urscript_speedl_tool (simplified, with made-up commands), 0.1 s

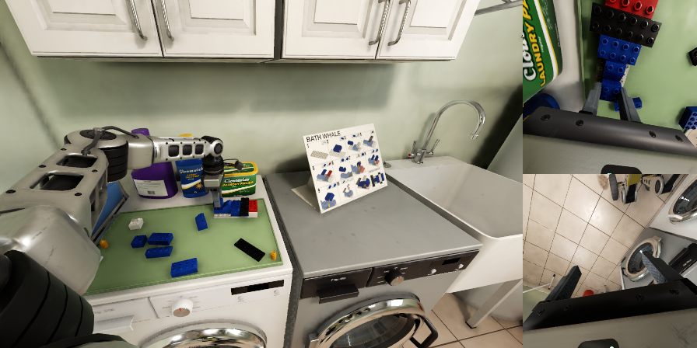R 377 244 -70, 0 100 0, -81 0 59, 110. L -158 417 563, 0 100 0, 3 0 -100, 30. Base. Head 36 29. Camera 1331, 0 48 88, 100 0 0

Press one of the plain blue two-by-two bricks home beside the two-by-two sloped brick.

right: speedl(in_tool([0.000, 0.000, 0.000, 0.00, 0.00, 0.00]), a=5)
right: rq_move(0)
left: speedl(in_tool([-0.009, -0.001, 0.012, 0.00, 0.00, 0.00]), a=5)
left: rq_move(255)
set_base([0.000, 0.000, 0.00])
set_head([0.00, 0.00])
